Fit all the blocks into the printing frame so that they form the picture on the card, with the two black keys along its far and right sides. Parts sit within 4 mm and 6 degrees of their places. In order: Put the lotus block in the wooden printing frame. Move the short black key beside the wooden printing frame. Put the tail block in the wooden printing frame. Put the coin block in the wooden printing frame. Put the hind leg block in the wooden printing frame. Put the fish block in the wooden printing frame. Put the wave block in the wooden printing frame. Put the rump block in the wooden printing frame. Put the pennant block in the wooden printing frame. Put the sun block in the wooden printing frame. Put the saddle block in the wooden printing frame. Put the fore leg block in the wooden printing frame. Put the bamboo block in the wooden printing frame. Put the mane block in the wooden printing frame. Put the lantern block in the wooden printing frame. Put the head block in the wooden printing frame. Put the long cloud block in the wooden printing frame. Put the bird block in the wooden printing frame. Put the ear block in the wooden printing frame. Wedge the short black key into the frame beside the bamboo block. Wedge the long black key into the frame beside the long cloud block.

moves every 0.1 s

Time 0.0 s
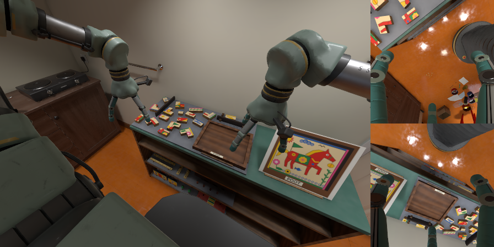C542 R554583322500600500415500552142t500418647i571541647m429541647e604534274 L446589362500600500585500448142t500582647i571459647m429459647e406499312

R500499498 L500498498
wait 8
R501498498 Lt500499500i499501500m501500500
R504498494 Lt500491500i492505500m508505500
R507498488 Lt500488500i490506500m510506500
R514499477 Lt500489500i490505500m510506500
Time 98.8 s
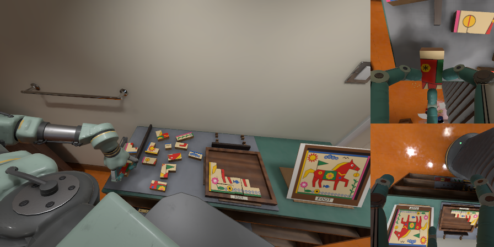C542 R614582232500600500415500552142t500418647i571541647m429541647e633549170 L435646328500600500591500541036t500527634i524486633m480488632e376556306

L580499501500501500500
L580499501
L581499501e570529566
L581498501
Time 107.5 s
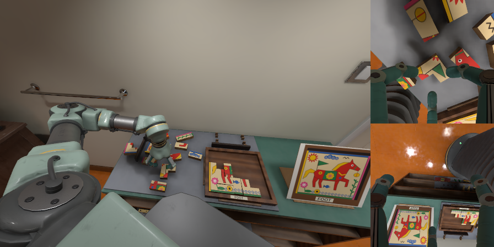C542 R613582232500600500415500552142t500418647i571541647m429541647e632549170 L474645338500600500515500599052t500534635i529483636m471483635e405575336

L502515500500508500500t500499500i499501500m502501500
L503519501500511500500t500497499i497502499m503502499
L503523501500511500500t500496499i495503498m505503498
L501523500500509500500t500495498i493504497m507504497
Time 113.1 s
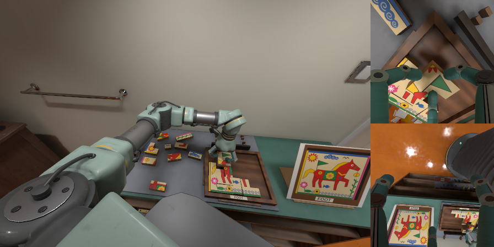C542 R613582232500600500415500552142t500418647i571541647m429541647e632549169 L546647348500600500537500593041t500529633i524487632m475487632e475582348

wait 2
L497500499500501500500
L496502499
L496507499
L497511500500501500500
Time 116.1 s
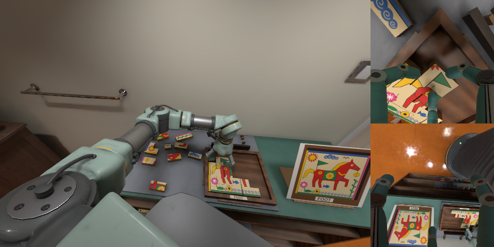C542 R613582232500600500415500552142t500418647i571541647m429541647e632549169 L542651347500600500536500593050t500534634i529484635m471484635e473586347

L452476515500490500500t500505506
L436481520500486500500
L426486523500485500500t500503503i501499501
L421493524500483500500t500501500
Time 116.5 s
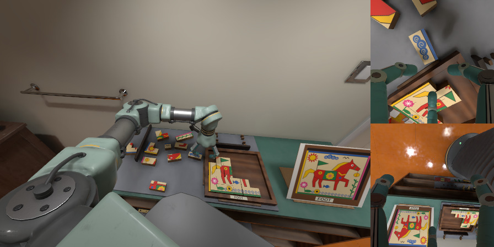C542 R613582232500600500415500552142t500418647i571541647m429541647e632549169 L521645354500600501521499598060t500539640i533482639m467481639e454582350

L420497524499483500500
L421499524499483500500t500499499
L421499525500484500500
L421499525500484501500
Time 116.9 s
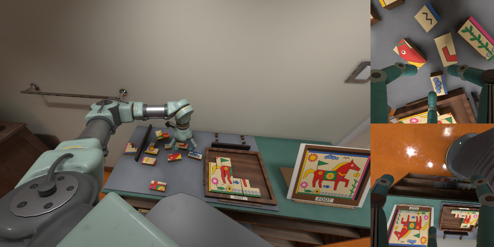C542 R613582232500600500415500552142t500418647i571541647m429541647e632549169 L494645363501600500501500600060t500538639i533481639m467481639e429579346

L420499524500483501500
L420499524500483500500
L421499524500483500500
L427499523500485500500
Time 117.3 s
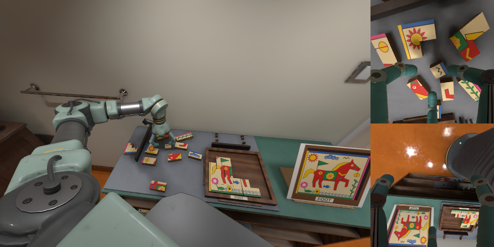C542 R613582232500600500415500552142t500418647i571541647m429541647e632549169 L467645372500600500481500598060t500538639i533481639m467481639e408575338

L436499520500487501500
L453498515500490500500
L468499509500493500500
L484498504
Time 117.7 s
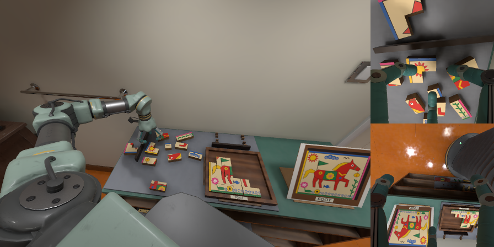C542 R613582232500600500415500552142t500418647i571541647m429541647e633549169 L451645377501600500470501595060t500538639i533481639m467481639e399571332

L493499501
hold
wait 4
L501498499
hold
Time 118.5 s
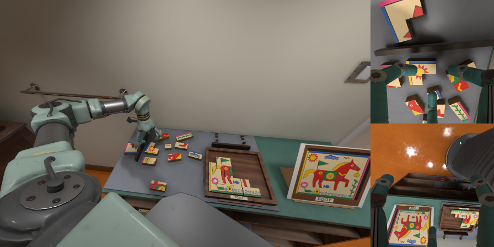C542 R613582232500600500415500552142t500418647i571541647m429541647e633549169 L450645377500600500469500595060t500538639i533481639m467481639e398571331

hold
L500499499
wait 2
L500502499
L499506499
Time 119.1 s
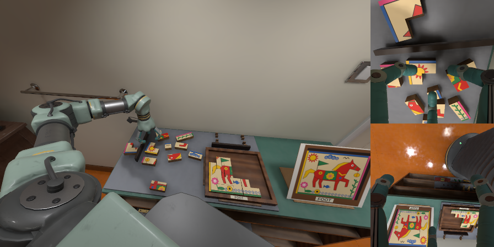C542 R613582232500600500415500552142t500418647i571541647m429541647e633549169 L451645377500600500469500595060t500538639i533481639m467481639e399571332

L499512499501499501500
L499516499
L500519500
L499519500500500500500
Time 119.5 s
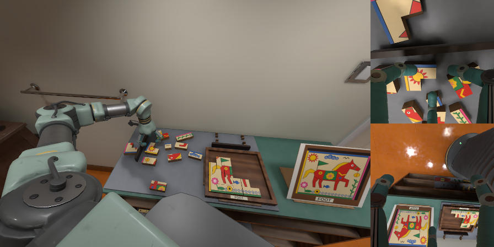C542 R613582232500600500415500552142t500418647i571541647m429541647e633549169 L450651377499600500468500595060t500538639i533481639m467481639e400573332

L499517499
L500513499
L500509499
L500506499
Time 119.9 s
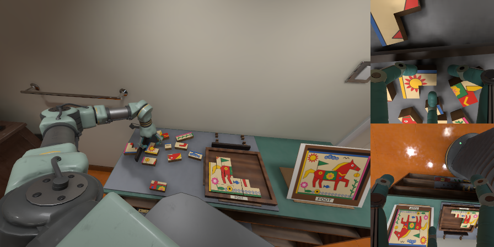C542 R613582232500600500415500552142t500418647i571541647m429541647e633549169 L451656377500600500468500595060t500538639i533481639m467481639e401576332

L501503499
L503503498
L508504497i501499502
L511504497
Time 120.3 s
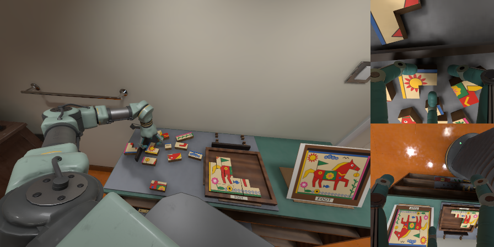C542 R613582232500600500415500552142t500418647i571541647m429541647e633549170 L452657377499600500468500595060t500538639i535483638m467481639e401576333

L512504497
L510504497i498497503
Li497496503
L504504498
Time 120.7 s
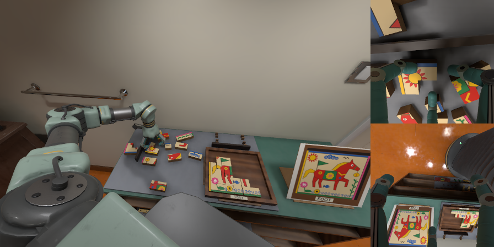C542 R614582232500600500415500552142t500418647i571541647m429541647e633549170 L454656377499600500469500595061t500538639i536484638m467481639e403577334

Li496495503
hold
Li496494503
L501504498t500498498i492498497m504502495
L501501498t500495494i494500495m505502494
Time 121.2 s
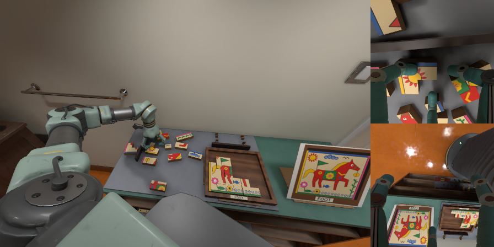C542 R614582232500600500415500552142t500418647i571541647m429541647e633549170 L455657377499600499469500595056t500537638i531483637m469482637e403577334

L501497498501499499500t500496498i495501499m503502499
L500486496501494499500t500495499i495503499m505503500
L499477493501487499500t500495499i493505498m507504499
L500471487501474499500t500502500i501500498m500500497
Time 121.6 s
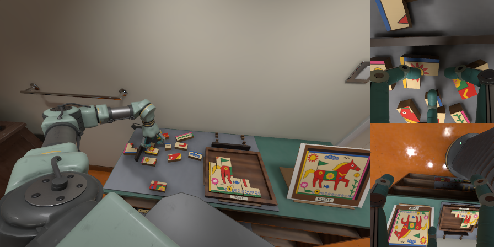C542 R613582232500600500415500552142t500418647i571541647m429541647e632549169 L455653375500600500460500592042t500530635i524486634m475486635e402576333

L501471482500462500500t500502498i502499498m498499498
L501477478500454500500t500502499i504497499m496498499
L500484477499453500500i502499500
L500492481500462500500t500500499m499499500
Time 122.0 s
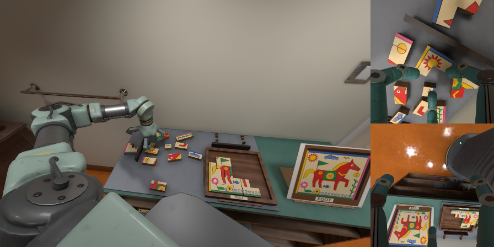C542 R613582232500600500415500552142t500418647i571541647m429541647e633549169 L455645368500600500420500560049t500533634i528484633m472484634e398573330

L500496487500473500500
L500498493500486500500
hold
hold
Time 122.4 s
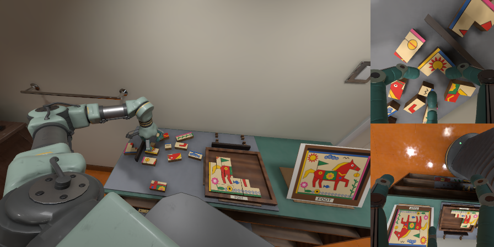C542 R613582232500600500415500552142t500418647i571541647m429541647e633549169 L455645366500600500411499545049t500533633i528484634m472484634e396573329

hold
L498499502500505499500t500501503i504497505m496498505
L497499505500513499500t500504505i505497506m495497506
L494499512500526499500
L492499518500538500500
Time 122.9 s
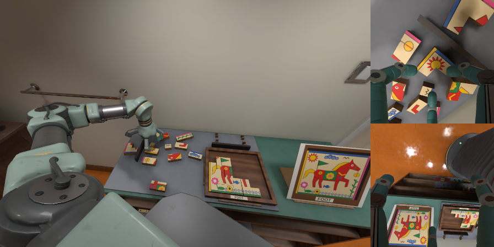C542 R613582232500600500415500552142t500418647i571541647m429541647e633549170 L454645368500600500417500556059t500536638i533481639m467481639e396573329

L490499523500546500500
L490499523500547500500
L492499519500539500500
L495499512500527500500t500501501
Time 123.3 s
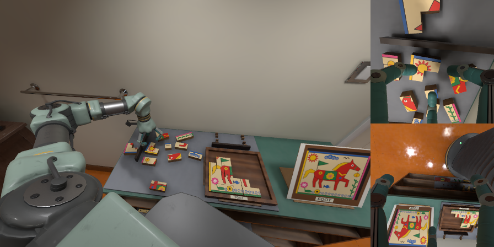C542 R613582232500600500415500552142t500418647i571541647m429541647e633549169 L451645375500600499457501590060t500537638i533481639m467481639e398572331

L497498506501514500500
L498498502501506500500
hold
L500499499
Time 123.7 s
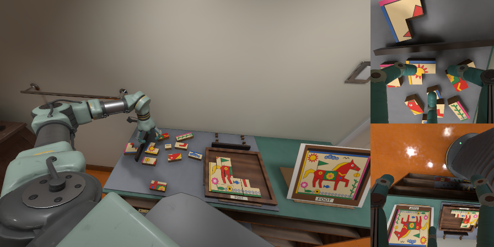C542 R613582232500600500415500552142t500418647i571541647m429541647e633549169 L451645377500600500469500595060t500538639i533481639m467481639e399572331

hold
hold
L500502499
L500506499
L499512498
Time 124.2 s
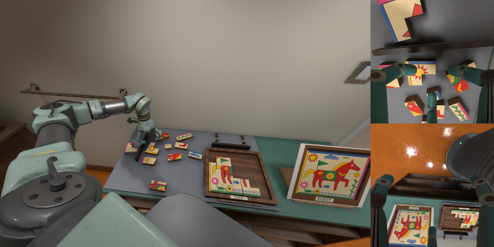C542 R613582232500600500415500552142t500418647i571541647m429541647e633549169 L451646377500600500469500595060t500538639i533481639m467481639e399572331

L499516498
L499519499
L500519499
L500517499
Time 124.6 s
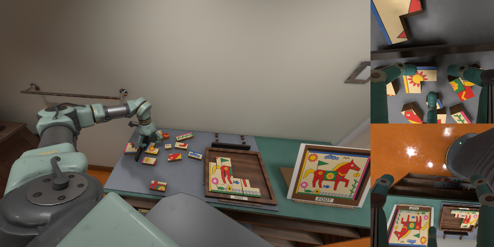C542 R613582232500600500415500552142t500418647i571541647m429541647e633549169 L451653377500600500469500595060t500538639i533481639m467481639e400575332

L500513499
L499509499
L500505499
L501503499
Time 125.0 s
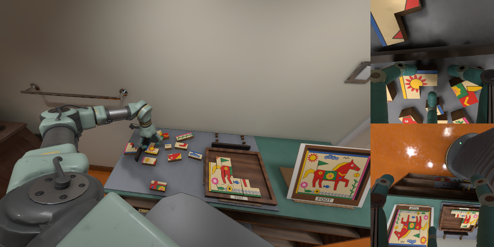C542 R613582232500600500415500552142t500418647i571541647m429541647e633549170 L451656377500600500468500595060t500538639i533481639m467481639e400576332

L504504498
L508504498
L512505497
L513504497i498498502
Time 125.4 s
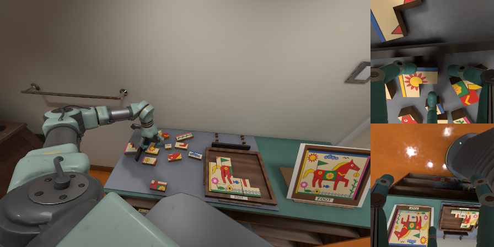C542 R614582232500600500415500552142t500418647i571541647m429541647e633549170 L453657377500600500468500595061t500538639i536483638m467481639e402577333

L510504497i497497503
L506504498i496497503
L503504498i496496503
Li495496503
Li495495504
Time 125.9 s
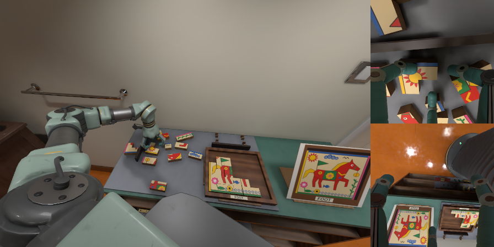C542 R614582232500600500415500552142t500418647i571541647m429541647e633549170 L454657377499600499469500595060t500538640i534483638m467481639e403578334

Li496494504
Lt500498498i493499497m504503495
L502502498t500495494i495500495m505503494
L502497498501499499500t500496498i496501499m504502499
L500486497501494499500t500495498i495503499m505503499
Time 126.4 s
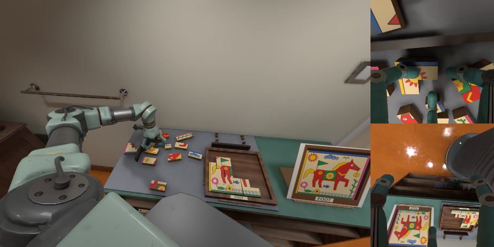C542 R613582232500600500415500552142t500418647i571541647m429541647e633549170 L455657376500600499469501595051t500534635i528483635m471483635e403578333

L499476493501487500500t500495499i493504498m507504499
L499471487500474500500i494504497
L500471481500463500500t500502498i503498498m497498498
L500478478500455500500t500504500m495497499
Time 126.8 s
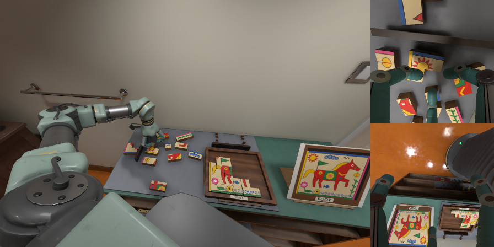C542 R613582232500600500415500552142t500418647i571541647m429541647e633549169 L455649373500600500446500584040t500530634i523487633m476486634e400575332

L500484478500453500500t500503499
L501492482500462500500
L500496487499473500500e497497498
L500498492499486500500
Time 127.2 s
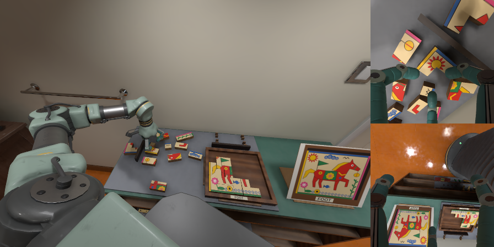C542 R613582232500600500415500552142t500418647i571541647m429541647e633549170 L455645366500600500413500550049t500533633i528483633m472484634e397573329

hold
hold
hold
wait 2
L499499500501505500500t500502503i504498505m497498505
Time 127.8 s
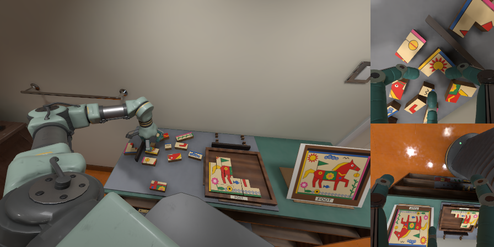C542 R613583232500600500415500552142t500418647i571541647m429541647e633549169 L455645365500600499411500545049t500533633i528483633m471484634e396573329

L499499501501511500500t500507510i510495513m491495513
L498499501501523500500t500519512i518490512m483490512
L497499502500534500500t500517509
L496499503500546500500
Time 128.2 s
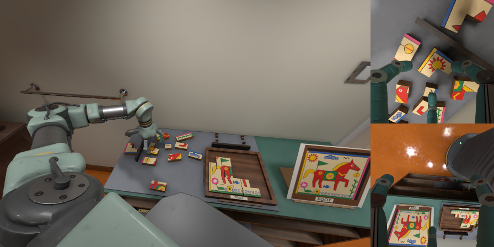C542 R613582232500600500415500552142t500418647i571541647m429541647e633549169 L455645366500600500423500564083t500549645i544475646m457475646e396572329

L495499505500552499500
L495499504500552500500
L496499504500547500500t500501500
L497498502500536500500t500501500
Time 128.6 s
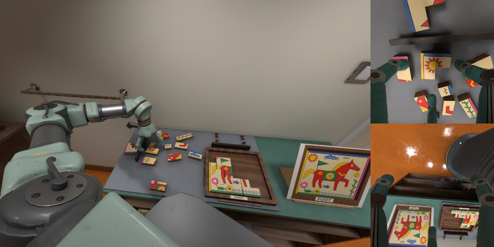C542 R613582232500600500415500552142t500418647i571541647m429541647e633549169 L453645368500600500473500596090t500552647i546473646m454473647e396571329

L498498501500524500500
L499498500500512500500
L499499500501505500500
hold
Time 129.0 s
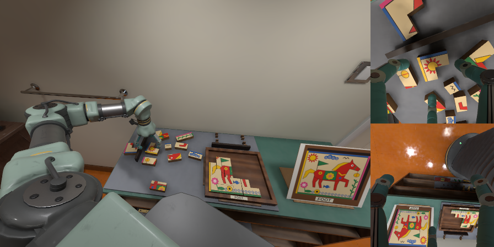C542 R613582232500600500415500552142t500418647i571541647m429541647e633549169 L453645368500600500494500600091t500553647i546473646m454473647e396571329

hold
hold
L500502499
L500505499
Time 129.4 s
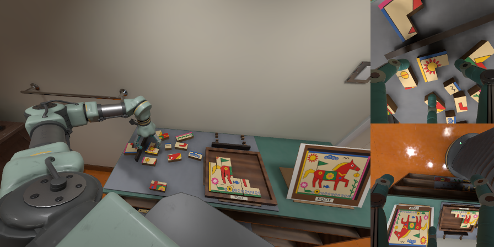C542 R613582232500600500415500552142t500418647i571541647m429541647e633549169 L453646368500600501494499600091t500553647i546473646m454473647e396571329

L500511499
L500515498499500500500
L500518498
L500518499
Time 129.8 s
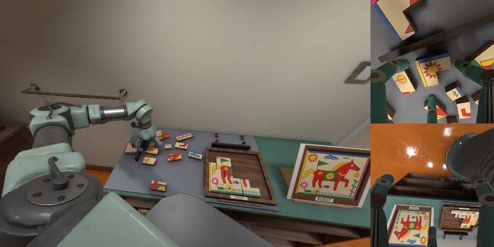C542 R613582232500600500415500552142t500418647i571541647m429541647e633549169 L453651368500600499494501600091t500553647i546473646m454473647e397573330

L499515499
L499512499
L500508499
L500505499
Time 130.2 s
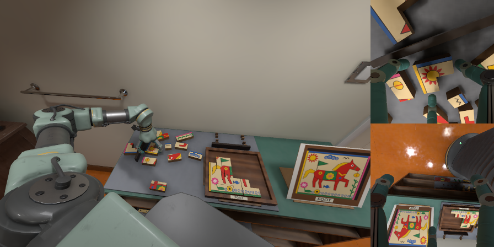C542 R613582232500600500415500552142t500418647i571541647m429541647e633549169 L453656368500600499494501600091t500553647i546473646m454473647e398575330

L500503499
hold
hold
Lt500496500i496502500m504502500
Lt500488497i489506497m510506497
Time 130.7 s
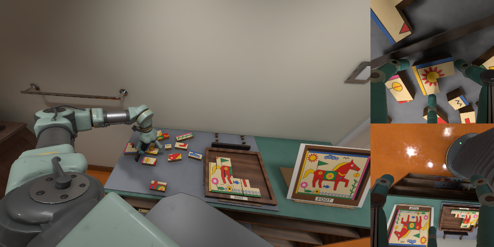C542 R613582232500600500415500552142t500418647i571541647m429541647e633549169 L453656368500600500494500600089t500553647i546473646m454474647e398575330

Lt500488496m510506496
Lt500500501i494504498m506504497
Lt500499502i496503502m504501502
L499500499t500497502i494504502m505502503
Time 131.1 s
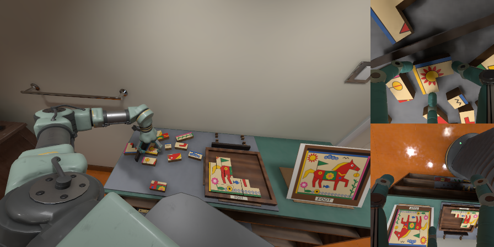C542 R613583232500600500415500552142t500418647i571541647m429541647e632549170 L453656368500600500494500600077t500548646i540477644m461478644e398575330

Lt500495500m504502502
Lt500492499i491505500m508504500
Lt500492499
Lt500492499i490506499m509505498
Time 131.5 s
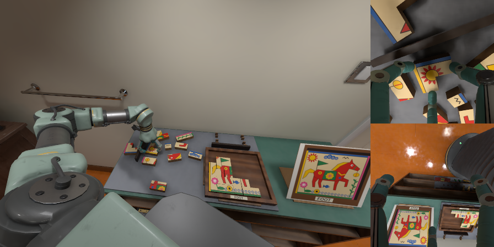C542 R613583232500600500415500552142t500418647i571541647m429541647e632549170 L453655369500600500494500600069t500541646i538478646m463479646e398575330

Lt500494499i490506498m510505498
Lt500494499i489506498m511506498
Lt500493498i488507497m512506497
L501503499
L504503499
L510503498
L516503497
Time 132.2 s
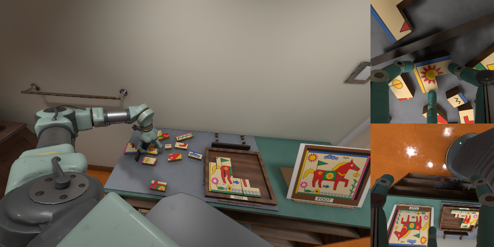C542 R614583232500600500415500552142t500418647i571541647m429541647e633549170 L454655369499600500494500600068t500540645i540479646m465479645e399575331

L517503497
L514503497t500493499i484505498m507506499
L509503497
hold
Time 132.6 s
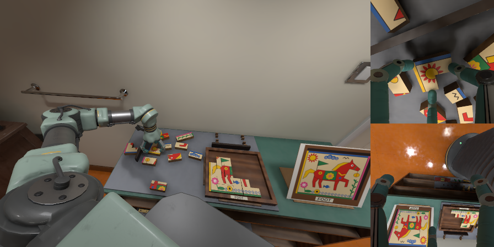C542 R614583232500600500415500552142t500418647i571541647m429541647e633549170 L458655368499600500494500600068t500541645i541479646m466481645e401577332

hold
L503503498
hold
Lt500495499i487504498m505503499
Lt500498500i495501500m502501500
Lt500501501i501500501m499500501
Lt500503501i502499500m498499501
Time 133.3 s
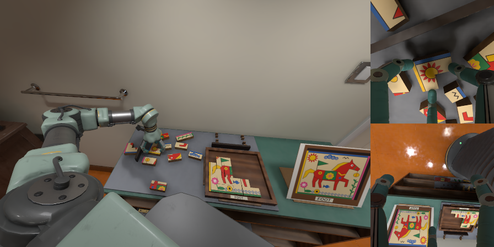C542 R614583232500600500415500552142t500418647i571541647m429541647e633549170 L458655368499600500494500600068t500541646i543479646m467481645e401577333

Lt500504501i502498500m496498501
Lt500506501i503497501m495497501
Lt500513501i505493501m491494501
Lt500515501i505492501m491495500
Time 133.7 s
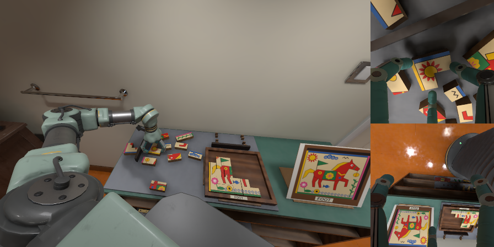C542 R613583232500600500415500552142t500418647i571541647m429541647e632549170 L459655368499600500494500600078t500547647i546479646m461478647e401577333

Lt500512500i504492501m493496500
Lt500503500i502495501
Lt500498500i500498501
L499497499m499499500
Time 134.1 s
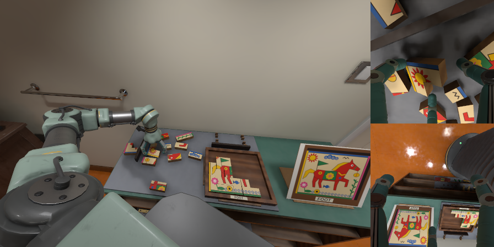C542 R613582232500600500415500552142t500418647i571541647m429541647e632549169 L459656367499600499494501600095t500556647i550469647m455474647e401577332

L499493499i498502500m499499500
L500486500i497503500
L500480500501499499500i497503500
L499476499501495500500i498503500
